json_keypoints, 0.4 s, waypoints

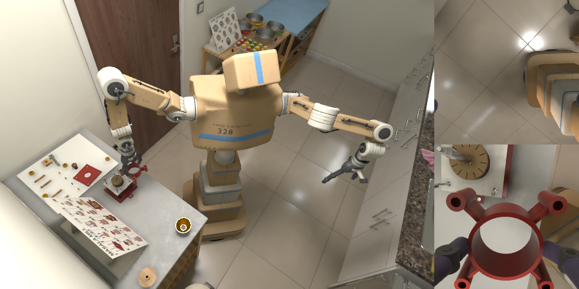R 109 -513 223, 0 0 -100, -77 64 0, 64, tips 0 -42 146, 0 39 147. L 385 414 403, 0 0 -100, 0 -100 0, 126, tips 0 75 146, 0 -74 147. Base. Camera 795 -320 1305, -58 19 -79, 18 98 10
{"right": {"points": [109.4, -513.4, 342.5, 141.6, -540.3, 222.5, 77.2, -486.1, 222.6], "thumb": [0.0, -41.7, 146.1], "index": [0.0, 39.0, 146.5]}, "left": {"points": [385.5, 413.5, 522.5, 385.2, 340.7, 402.4, 385.3, 486.8, 402.7], "thumb": [0.0, 74.5, 146.0], "index": [0.0, -74.1, 146.5]}, "base": [0.0, 0.0, 0.000]}

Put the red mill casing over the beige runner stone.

{"right": {"points": [105.2, -556.2, 385.0, 130.8, -579.3, 264.9, 79.7, -532.5, 265.0], "thumb": [0.0, -27.0, 144.2], "index": [0.0, 17.3, 142.6]}, "left": {"points": [385.0, 414.9, 522.3, 384.6, 341.9, 402.3, 384.6, 488.0, 402.3]}, "base": [-0.1, -0.1, 0.000]}
